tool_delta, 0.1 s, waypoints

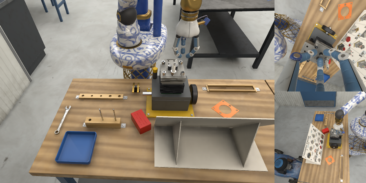R 175 427 654, 1 100 0, -5 0 -100, 21, tips 0 -18 147, 16 9 146, -16 9 147. Base. Camera 1450, -3 70 71, 100 4 0

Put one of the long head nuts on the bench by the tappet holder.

R499495507499500500501t500500500i500500500m500500500 B500500500
